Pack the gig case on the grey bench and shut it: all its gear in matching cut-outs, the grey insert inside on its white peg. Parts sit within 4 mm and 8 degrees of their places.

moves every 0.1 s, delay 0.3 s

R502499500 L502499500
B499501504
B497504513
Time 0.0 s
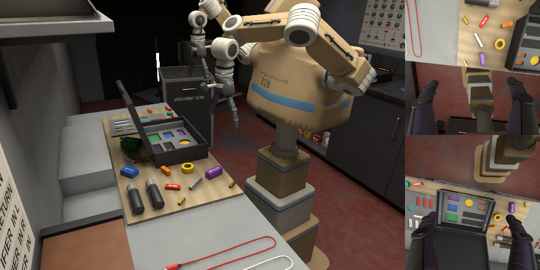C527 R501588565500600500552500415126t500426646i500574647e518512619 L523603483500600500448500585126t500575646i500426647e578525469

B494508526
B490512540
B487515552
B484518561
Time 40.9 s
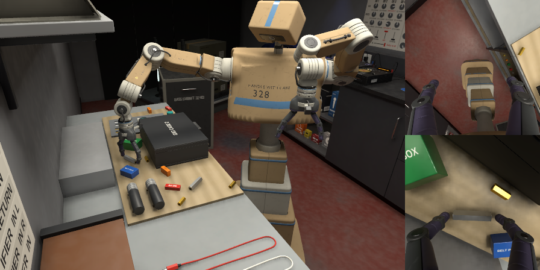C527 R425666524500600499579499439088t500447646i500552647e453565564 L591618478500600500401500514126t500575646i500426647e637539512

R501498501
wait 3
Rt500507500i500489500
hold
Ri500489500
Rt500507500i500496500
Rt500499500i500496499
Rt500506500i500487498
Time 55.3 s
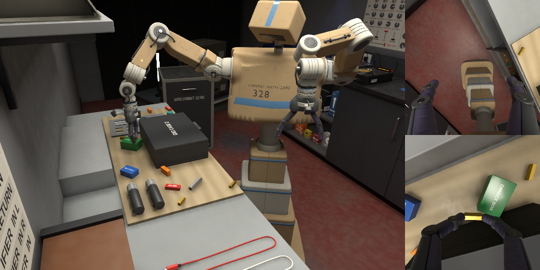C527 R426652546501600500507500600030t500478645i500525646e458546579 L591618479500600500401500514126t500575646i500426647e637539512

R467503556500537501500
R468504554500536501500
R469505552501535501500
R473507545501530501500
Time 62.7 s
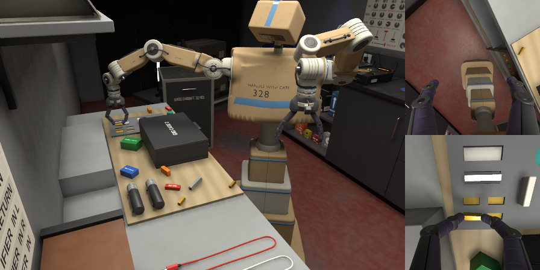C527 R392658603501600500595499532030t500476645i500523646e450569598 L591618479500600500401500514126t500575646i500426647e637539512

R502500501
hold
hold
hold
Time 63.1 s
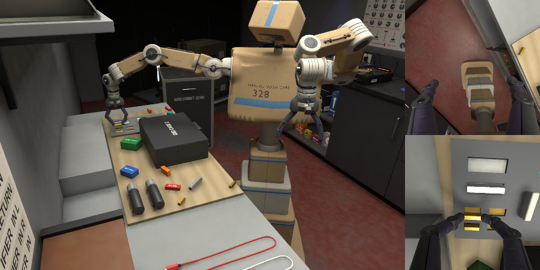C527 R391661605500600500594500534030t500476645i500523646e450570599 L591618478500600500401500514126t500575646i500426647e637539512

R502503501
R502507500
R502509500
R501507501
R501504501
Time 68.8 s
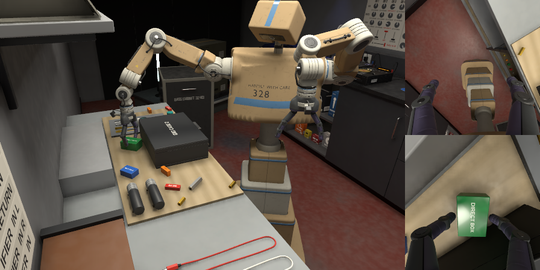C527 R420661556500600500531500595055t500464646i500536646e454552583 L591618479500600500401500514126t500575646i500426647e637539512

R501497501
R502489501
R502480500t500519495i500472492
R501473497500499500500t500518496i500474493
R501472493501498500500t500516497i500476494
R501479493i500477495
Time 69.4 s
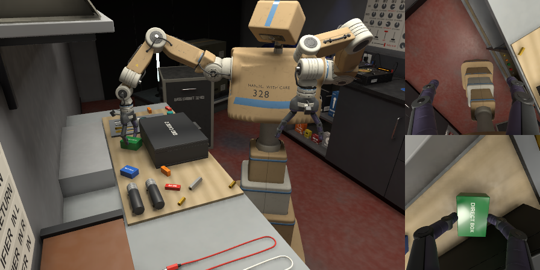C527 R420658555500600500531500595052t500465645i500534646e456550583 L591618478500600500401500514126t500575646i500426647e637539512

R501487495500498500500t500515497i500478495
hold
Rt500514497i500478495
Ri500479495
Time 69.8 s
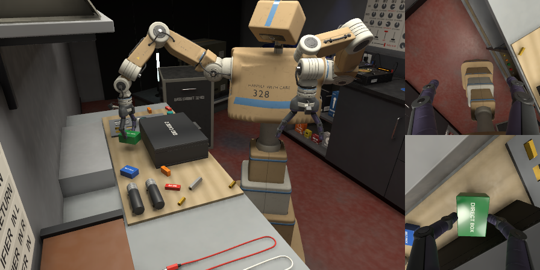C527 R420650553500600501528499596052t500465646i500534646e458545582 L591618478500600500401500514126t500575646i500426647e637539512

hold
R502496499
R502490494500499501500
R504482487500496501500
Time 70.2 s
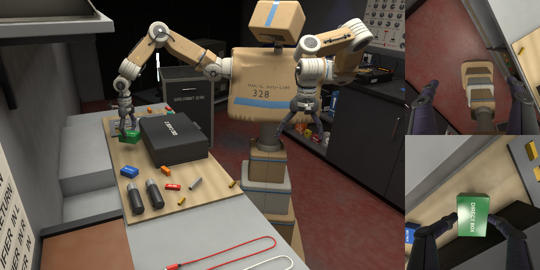C527 R419650553500600500528500596052t500465646i500534646e458545582 L591618479500600500401500514126t500575646i500426647e637539512

R510471475500493500500
R517464466500490500500
R528463460500488500500
R539469459500486500500e512488486
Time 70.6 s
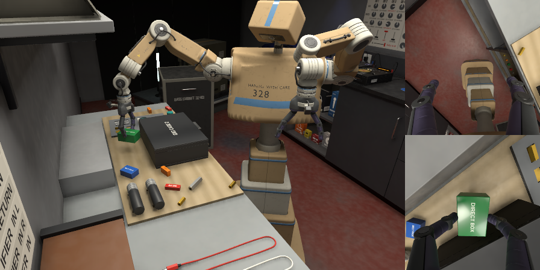C527 R421644547499600500523500597052t500465646i500534646e461542578 L591618479500600500401500514126t500575646i500426647e637539512

R549478460500486499500e504497492
R553487465500486499500e501502491
R556492467500486500500e501504486
R557495468500487500500e501505481
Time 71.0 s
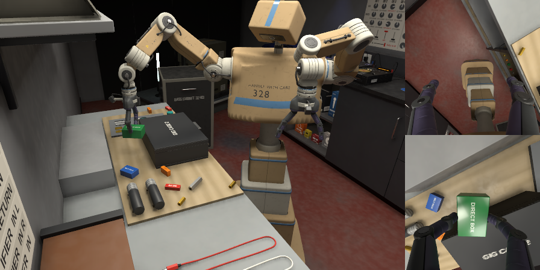C527 R433633531499600501507499600052t500465646i500534646e466536573 L591618478500600500401500514126t500575646i500426647e637539512

R559498468500487500500t500513497i500480495e501507476
R559501470499487500500e503508472
R559506472499487500500e505511468
R558513475499488499500e504517463
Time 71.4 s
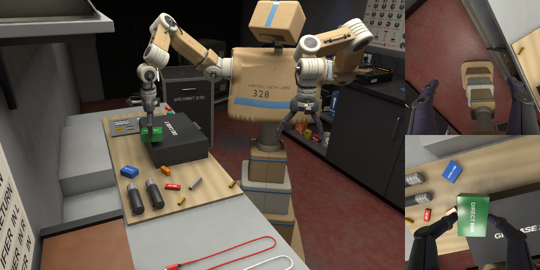C527 R455631517498600501487499599052t500465646i500534646e467537569 L591618478500600500401500514126t500575646i500426647e637539512

R552527481500489498500e503523463
R544538487499491497500e504524465
R528543494499494498500
R516541498499497498500
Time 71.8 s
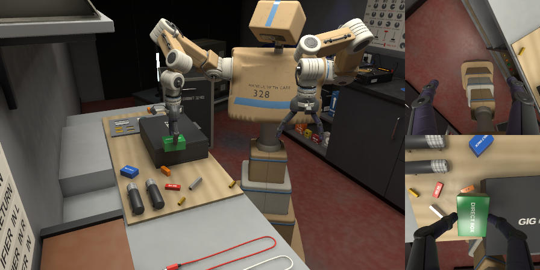C527 R482638504497600501467498595052t500465646i500534646e469543552 L591618478500600500401500514126t500575646i500426647e637539512

R506531501
R502519501
R500508501
hold
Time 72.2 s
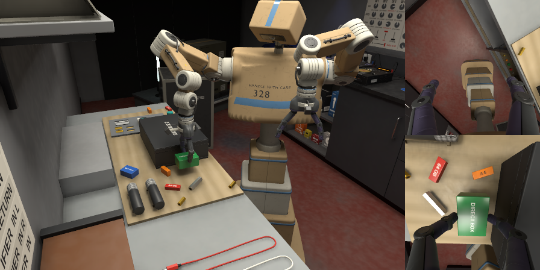C527 R489655502500600501462499592052t500465646i500534646e470552543 L591618478500600500401500514126t500575646i500426647e637539512

R501498501
hold
hold
R501502500
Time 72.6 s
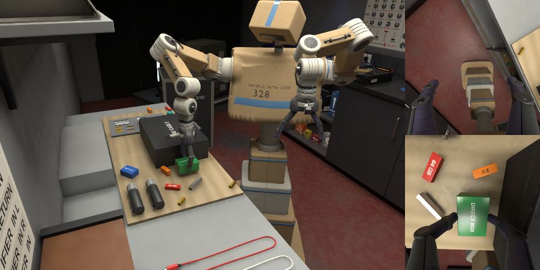C527 R489657502500600500462500593052t500465646i500534646e469553542 L591618479500600500401500514126t500575646i500426647e637539512

R501506500500501500500
R501507500
R501504501
R501501501
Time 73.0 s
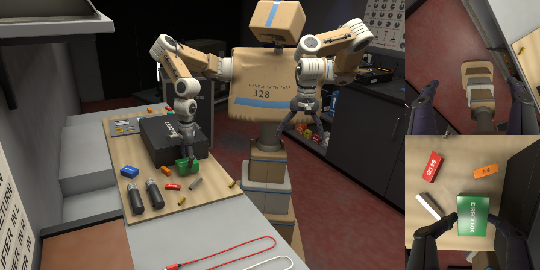C527 R489659502500600500462500593052t500465646i500534646e469554542 L591618479500600500401500514126t500575646i500426647e637539512

hold
R501498501
hold
hold
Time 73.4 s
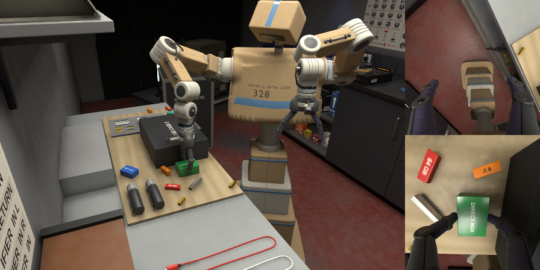C527 R489661502500600500463500593053t500465646i500534646e469556540 L591618478500600500401500514126t500575646i500426647e637539512

R501499501t500507499i500489498
Rt500501500i500499500
Rt500498500i500502500
R501497501t500496500i500504500
R501490501t500490500i500510500
R500483501t500489500i500511500
R497480497499497500500t500492500i500508500
R492482491498494500500t500497500i500503500
R479485483496488502500
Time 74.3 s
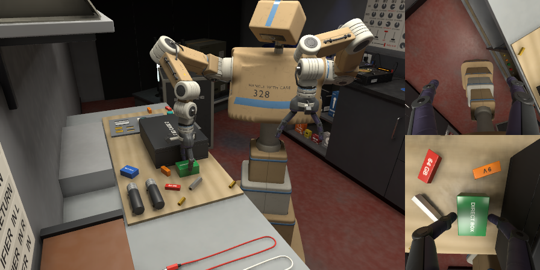C527 R489659502500600500463500593066t500458646i500541647e469554542 L591618478500600500401500514126t500575646i500426647e637539512

R465489478495482503500
R454493479495479504500
R447495485495479505500
R443497494495480506500e488507511
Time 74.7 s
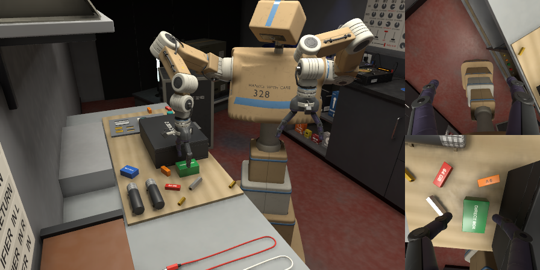C527 R485653498499600497455503589077t500453646i500546647e469551544 L591618479500600500401500514126t500575646i500426647e637539512

R443498503495482507500
R444500510495484507500
R445500514495486507500
R451500515495488507500
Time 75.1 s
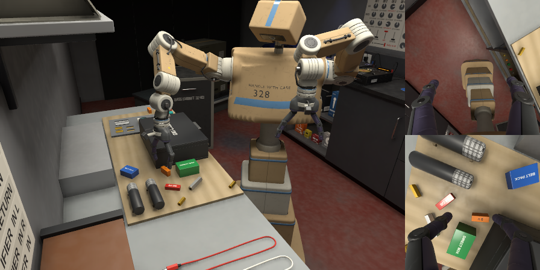C527 R460652491495599489428504569077t500453646i500546647e464553549 L591618478500600500401500514126t500575646i500426647e637539512

R460500514496490506500
R471499511497493504500
R483499507498496503500
R493498503499498502500
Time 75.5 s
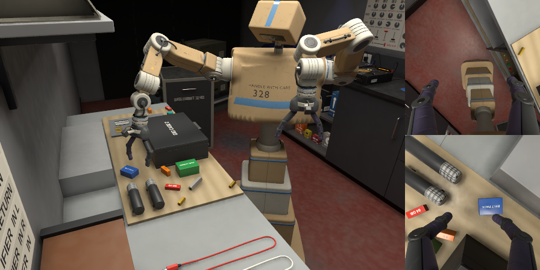C527 R437652496489597480416502554077t500453646i500546647e458555558 L591618479500600500401500514126t500575646i500426647e637539512

R498498503
hold
hold
hold
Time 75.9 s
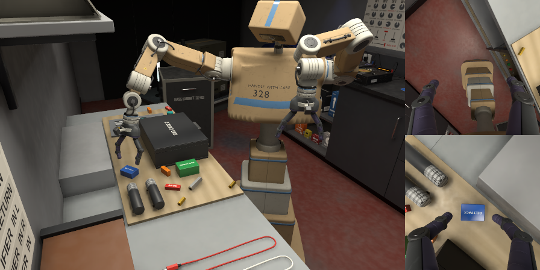C527 R430653498488597477413500549077t500453646i500546647e457556561 L591618478500600500401500514126t500575646i500426647e637539512

R501507500
R501517500
R501524501
R501524502
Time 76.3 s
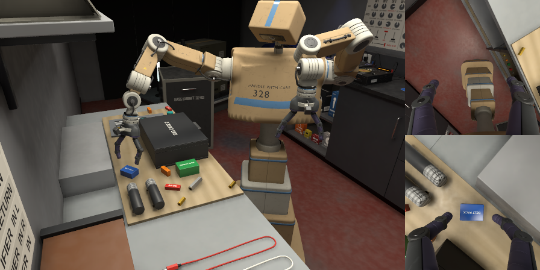C527 R430653498487597477413500549077t500453646i500546647e457556561 L591618479500600500401500514126t500575646i500426647e637539512

R502518502
R502509501
R502502501
hold
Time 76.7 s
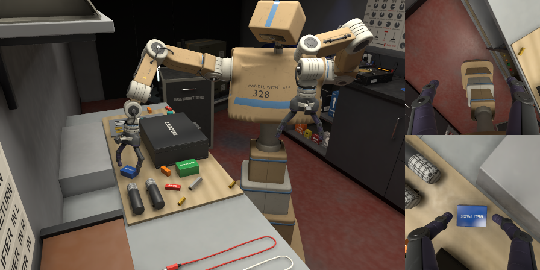C527 R430664498487597478413500549077t500453646i500546647e456562557 L591618478500600500401500514126t500575646i500426647e637539512

R501498501
hold
Rt500506500i500494500
Rt500502500i500498500
Rt500506500i500492500
Rt500504500i500496500
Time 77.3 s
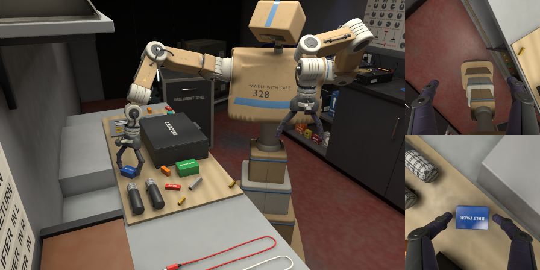C527 R430665498487597477413500549075t500454646i500545647e456563557 L591618478500600500401500514126t500575646i500426647e637539512

Rt500505500i500495500
Rt500505500i500495500
Rt500505500i500495500
Rt500501500i500498500
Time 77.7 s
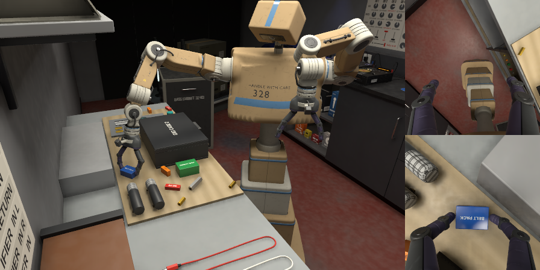C527 R430665498487597477413500549062t500460646i500539647e456563557 L591618478500600500401500514126t500575646i500426647e637539512

Rt500506499i500490498
Rt500513498i500481496
R501497501t500516497i500476495
R501491501
R501485502t500517497i500476495
R501482504500502500500t500516497i500478495e499495506
R500482507500504499500
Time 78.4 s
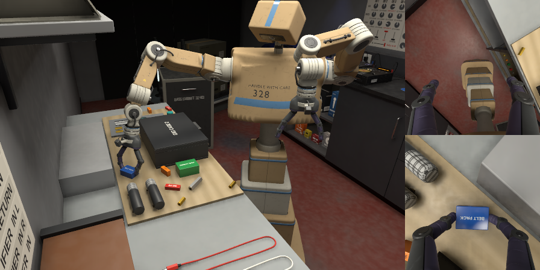C527 R430665498487597478413500549056t500463646i500536646e456562557 L591618478500600500401500514126t500575646i500426647e637539512

R498486511500507498500t500515497i500479496
R496490515501509498500t500514497i500480496
R497494513501507498500
R499496508500505499500i500481496
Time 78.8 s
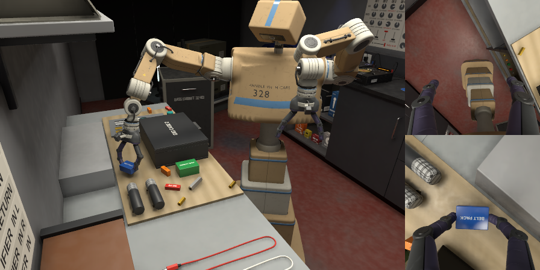C527 R430659499487597477414501551056t500463646i500536646e456560560 L591618478500600500401500514126t500575646i500426647e637539512

hold
Rt500513498
hold
hold
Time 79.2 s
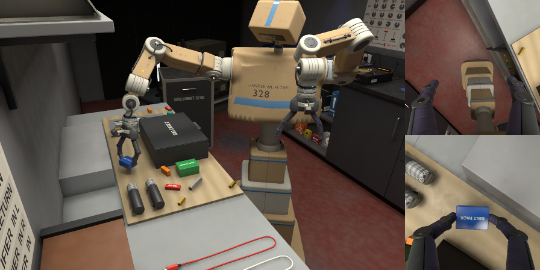C527 R428657504488597479420503559056t500463646i500536646e454559564 L591618479500600500401500514126t500575646i500426647e637539512

R499497509501505499500
R496496518501511497500
R492495530500519495500
R489495540500526494500
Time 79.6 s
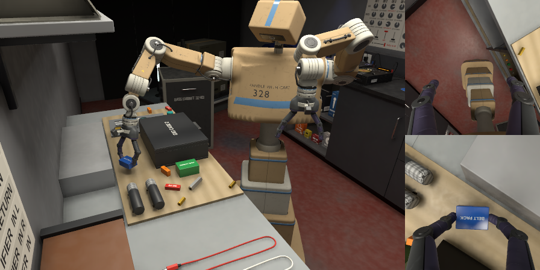C527 R428657505488597480422503562056t500463646i500536646e454559565 L591618478500600500401500514126t500575646i500426647e637539512

R487495548501531494500
R485495553501534494500
R485495555501534494500
R486496557501535494500
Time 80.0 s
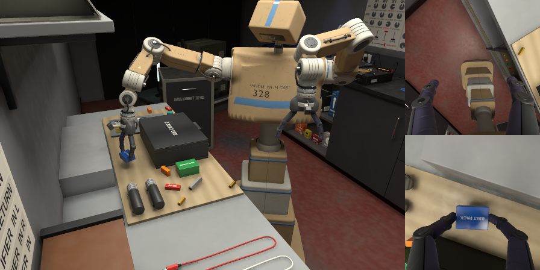C527 R423656520490598484448508585056t500463646i500536646e451562578 L591618479500600500401500514126t500575646i500426647e637539512

R487496558502535494500
R486497558502534494500
R484496558502535495500
R484496556503535496500
